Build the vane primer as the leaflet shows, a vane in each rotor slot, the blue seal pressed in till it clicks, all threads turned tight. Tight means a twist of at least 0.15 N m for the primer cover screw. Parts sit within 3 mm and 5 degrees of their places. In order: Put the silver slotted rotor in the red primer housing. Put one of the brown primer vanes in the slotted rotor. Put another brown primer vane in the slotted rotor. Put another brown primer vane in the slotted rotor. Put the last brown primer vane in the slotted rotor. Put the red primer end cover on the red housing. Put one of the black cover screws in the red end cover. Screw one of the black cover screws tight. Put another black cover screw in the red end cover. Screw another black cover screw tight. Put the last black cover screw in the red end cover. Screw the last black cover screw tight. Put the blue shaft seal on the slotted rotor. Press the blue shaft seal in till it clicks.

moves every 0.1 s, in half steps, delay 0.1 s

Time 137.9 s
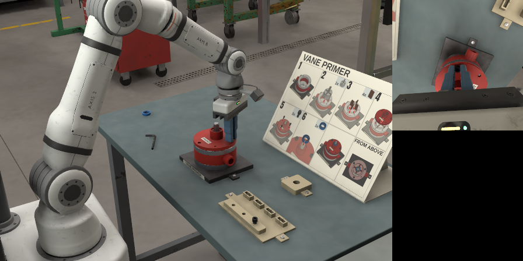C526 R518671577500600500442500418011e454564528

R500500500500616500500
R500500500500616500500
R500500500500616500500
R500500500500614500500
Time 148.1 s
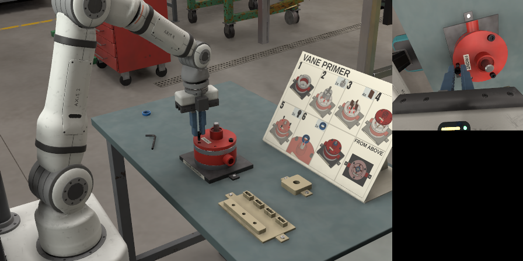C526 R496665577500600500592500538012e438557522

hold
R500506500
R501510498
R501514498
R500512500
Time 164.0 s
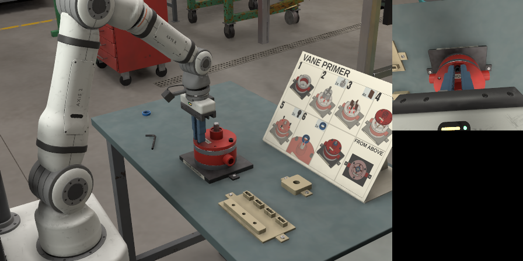C526 R496670577500600500450500586012e440558523

R500498500500588500500
R499498502500610500500
R499498502500614500500
R499498502500614500500
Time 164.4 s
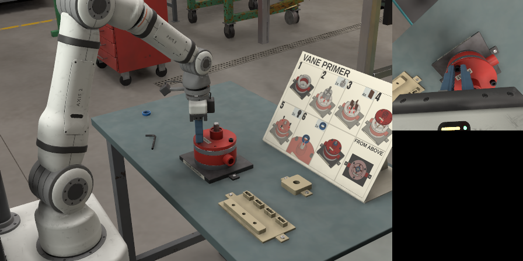C526 R496670577500600500520500598012e440558523

R499498502500612500500
R499498502500612500500
R499500502500614500500
R499500502500614500500
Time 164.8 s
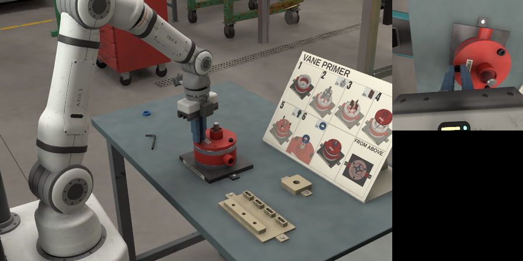C526 R496670577500600500586500552012e440558523

R499500502500614500500
R499500502500614500500
R500500503500614500500
R500500503500614500500
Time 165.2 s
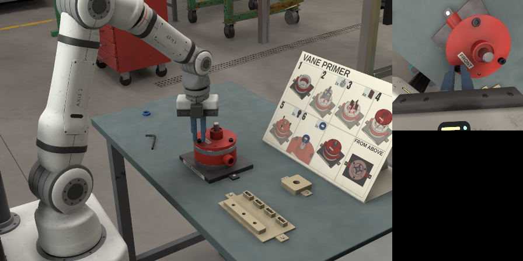C526 R496670577500600500596500471012e440558523

R500500503501612498500
R500500503501612498500
R502500501500614500500
R502500501500614500500
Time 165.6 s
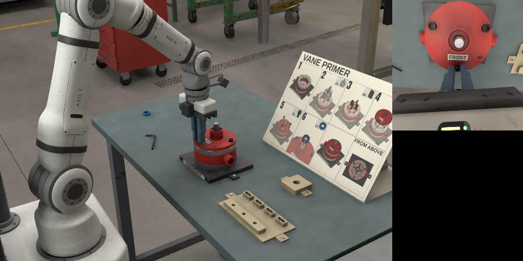C526 R496670577500600500543500410012e440558523

R502500501498614499500
R502500501500614497500
R502500501500614497500
R502500501500612500500
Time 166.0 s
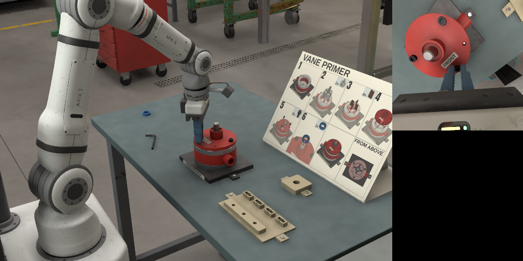C526 R496670577500600500462500408012e440558523

R502500501500612500500
R502500501500614500500
R500500500500614500500
R500500500501614498500
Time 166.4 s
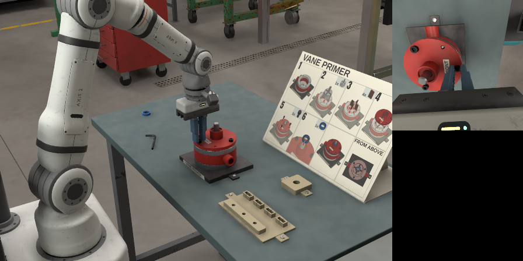C526 R496670577500600500406500466012e441558523

R500500500498614499500
R500500500498614499500
R500500500500606500500
R500500500501566498500
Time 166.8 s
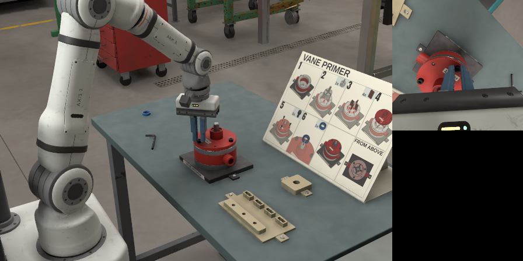C526 R496670577500600500411500545012e441558523

R500500500500526500500
hold
R500500500500500500500
R500500500500498500510
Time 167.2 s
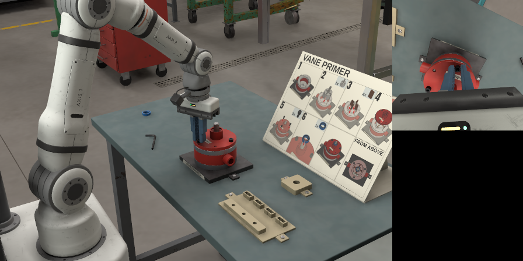C526 R496670577500600500416500555012e441558523

R500500500500500500507
hold
hold
R500498500500492500500
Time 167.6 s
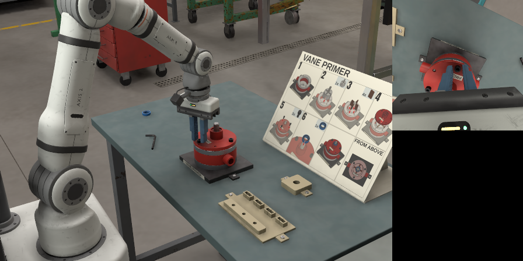C526 R496670577500600500416500555019e441558523

R500498500500452500500
R500500500500412500500
R498500499500392500500
R498500499500386500500
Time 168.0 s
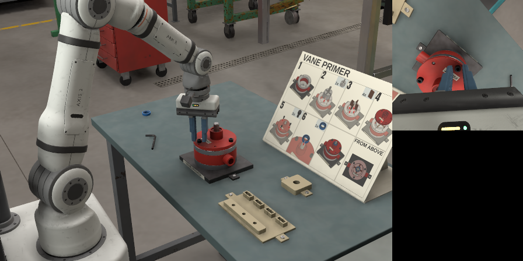C526 R496670577500600500400500505019e440558523

R500498500500386500500
R500500500500386500500
R500500500499386502500
R500500500499386502500
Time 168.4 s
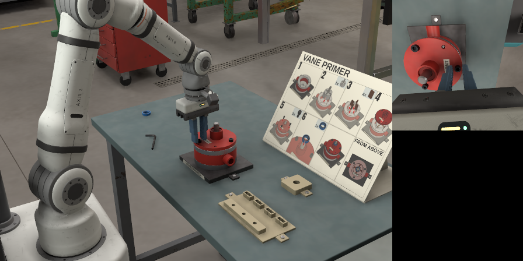C526 R496670577501600500430500429019e440558523

R500498500502386501500
R500498500502388501500
R500500500500388500500
R500500500500386500500
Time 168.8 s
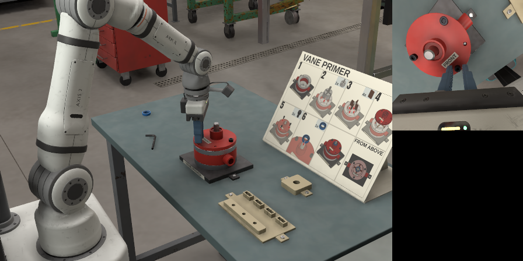C526 R496670577500600500505500400019e440558523

R500500500499386502500
R500498500499386502500
R500500500500386500500
R500500500500386500500
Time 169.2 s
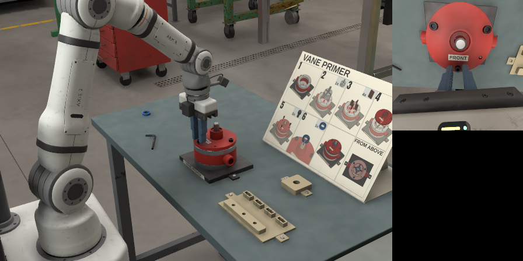C526 R496670577500600500578500437019e440558523

R498500499500386500500
R500500500500386500500
R500498500500388500500
R500498500500388500500
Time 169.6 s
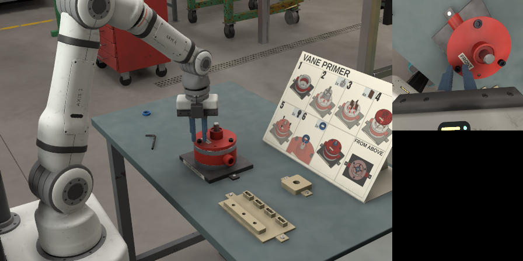C526 R496670577500600500599500515019e440558523

R500500500500386500500
R500500500500386500500
R500500500500386500500
R500500500500386500500
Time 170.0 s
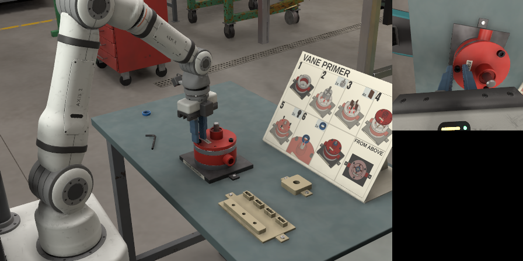C526 R496670577500600500555500583019e440558523

R500500500499386502500
R500498500499388502500
R500498500500388500500
R498498499502394501500
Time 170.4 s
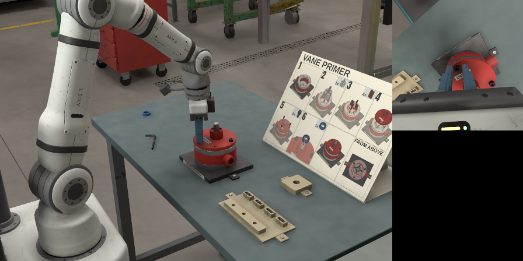C526 R496670577500600500476500597019e440558523

R498500499500432500500
R501500498500474500500
R500500500
R500500500500500500481
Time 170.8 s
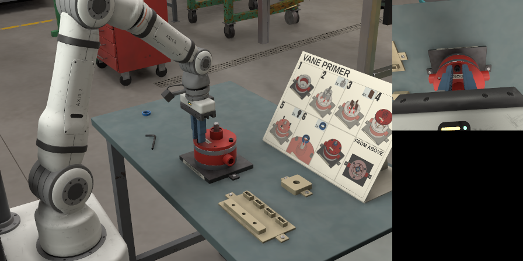C526 R496670577500600500448500585019e440558523

R500500500
hold
hold
R500500500500508500500
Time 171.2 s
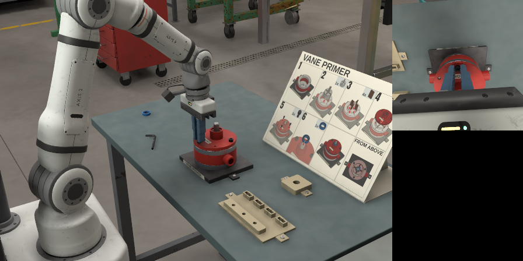C526 R496670577500600500448500585010e440558523

R500500500500546500500
R500500500500588500500
R500500500500610500500
R499500502501614498500
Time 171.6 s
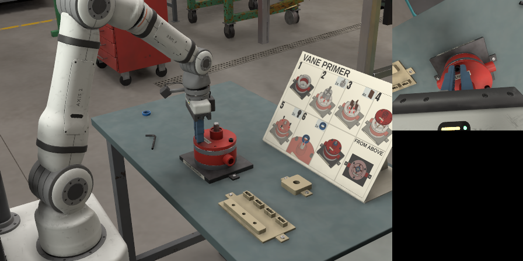C526 R496670577500600500499500600010e440558523

R499500502501614498500
R499500502500614500500
R499500502500614500500
R499500502500612500500
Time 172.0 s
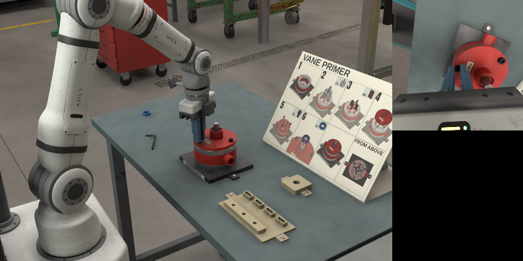C526 R496670577500600500573500568010e440558523

R499500502500612500500
R499500502500614500500
R499500502500614500500
R499500502501614498500
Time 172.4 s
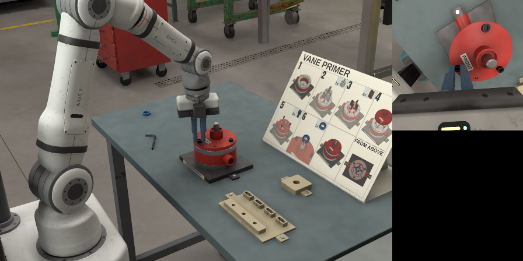C526 R496670577500600500600500492010e440558523

R500500503501614498500
R500500503500614500500
R500500503500612500500
R502500501500612500500
